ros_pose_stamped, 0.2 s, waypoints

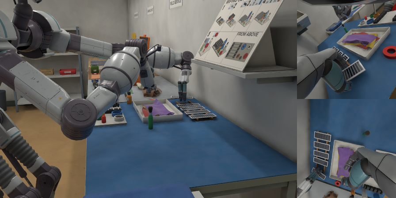R 642 274 198, 6 94 -33, 10 -33 -94, 28, tips 21 34 153, 30 82 155, 6 82 154. L 784 572 44, 1 -1 -100, -1 100 -1, 48, tips 22 -24 153, 30 -92 154, 6 -93 154. Base. Camera 847 -1097 455, -16 96 -25, 99 16 -2
right_pose: {position: {x: 0.6416, y: 0.2740, z: 0.1980}, orientation: {x: -0.814, y: -0.021, z: -0.053, w: 0.577}}
right_gripper: {position: 0.0278}
right_thumb: {thumb_x: 0.0213, thumb_y: 0.0340, thumb_z: 0.1532}
right_index: {index_x: 0.0301, index_y: 0.0823, index_z: 0.1546}
right_middle: {middle_x: 0.0060, middle_y: 0.0821, middle_z: 0.1544}
left_pose: {position: {x: 0.7845, y: 0.5717, z: 0.0444}, orientation: {x: -0.005, y: 1.000, z: -0.007, w: 0.004}}
left_gripper: {position: 0.0480}
left_thumb: {thumb_x: 0.0215, thumb_y: -0.0244, thumb_z: 0.1531}
left_index: {index_x: 0.0296, index_y: -0.0925, index_z: 0.1544}
left_middle: {middle_x: 0.0059, middle_y: -0.0930, middle_z: 0.1542}
base: {forward: 0.0000, left: 0.0000, turn_left: 0.000}

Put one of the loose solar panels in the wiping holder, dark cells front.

right_pose: {position: {x: 0.6419, y: 0.2748, z: 0.1979}, orientation: {x: -0.818, y: -0.033, z: -0.054, w: 0.572}}
right_thumb: {thumb_x: 0.0213, thumb_y: 0.0341, thumb_z: 0.1532}
right_index: {index_x: 0.0301, index_y: 0.0826, index_z: 0.1543}
right_middle: {middle_x: 0.0060, middle_y: 0.0824, middle_z: 0.1548}
left_pose: {position: {x: 0.7757, y: 0.5627, z: 0.0631}, orientation: {x: -0.008, y: 1.000, z: -0.020, w: 0.008}}
left_gripper: {position: 0.0330}
left_thumb: {thumb_x: 0.0217, thumb_y: -0.0299, thumb_z: 0.1523}
left_index: {index_x: 0.0295, index_y: -0.0888, index_z: 0.1538}
left_middle: {middle_x: 0.0060, middle_y: -0.0913, middle_z: 0.1540}
base: {forward: 0.0001, left: 0.0001, turn_left: 0.000}
